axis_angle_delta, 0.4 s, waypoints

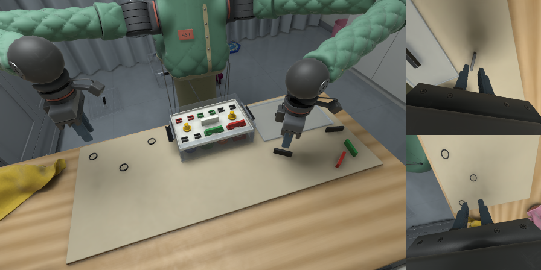R 671 -381 182, 0 0 -100, 100 9 0, 24. L 751 155 82, 0 0 -100, 84 -55 0, 22. Camera 1120 -127 587, -66 7 -74, 19 98 -8

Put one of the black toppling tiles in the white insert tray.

right position: 0.0 0.0 0.0
left position: -0.1 0.0 -4.9
